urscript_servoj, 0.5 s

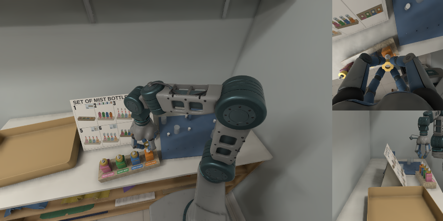R joints 27 -85 -3 116 0 67 -150, 369 176 176, 0 -1 -100, -89 -45 0, 24, tips 0 -21 157, 21 0 157, 0 23 157, -22 0 157. Torso joints 541. Base. Camera 21 148 717, 71 -13 -70, -18 -98 0
servoj([0.4748, -1.4783, -0.0502, 2.0257, 0.0072, 1.1706, -2.6111])
rq_move(217)
set_thumb([0.000, -0.021, 0.157])
set_index([0.021, 0.000, 0.157])
set_middle([0.000, 0.023, 0.157])
set_ring([-0.022, 0.000, 0.157])
set_torso([0.541])
set_base([0.000, 0.000, 0.0000])

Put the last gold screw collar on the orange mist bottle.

servoj([0.4832, -1.4854, -0.0008, 2.1007, 0.0055, 1.0462, -2.6103])
rq_move(240)
set_thumb([0.000, -0.007, 0.151])
set_index([0.002, 0.000, 0.147])
set_middle([-0.001, 0.001, 0.146])
set_ring([-0.002, 0.000, 0.146])
set_base([0.000, 0.000, -0.0003])
